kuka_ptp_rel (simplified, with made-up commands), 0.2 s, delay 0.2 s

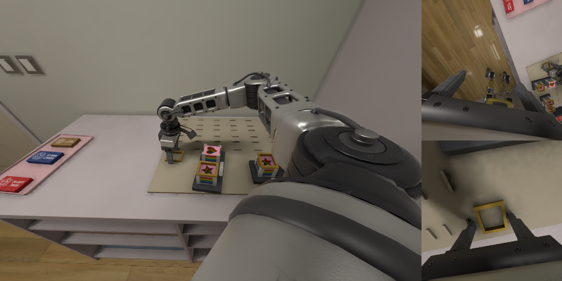R joints 85 54 -100 92 -94 70 2, 486 -284 885, 8 6 -99, -60 80 0, 71. L joints 144 13 -134 40 -37 115 -162, 481 206 1340, 0 0 -100, 0 -100 0, 110. Torso joints 431. Base. Head -50 40. Camera 95 -65 1314, 49 -59 -64, -77 -64 0

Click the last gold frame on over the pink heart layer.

R: PTP_REL {A1 0.00, A2 0.00, A3 0.01, A4 -0.08, A5 0.02, A6 0.01, A7 -0.08}
R: GRIP(43.5)
